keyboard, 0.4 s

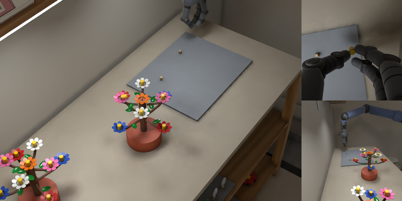R 146 1294 1749, 1 100 1, 77 -1 63, 4, tips 0 -14 176, 15 15 179, -15 10 177. Base. Camera 1390, -2 71 70, 100 3 0

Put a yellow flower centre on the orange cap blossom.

> a6 r57 s66 x4
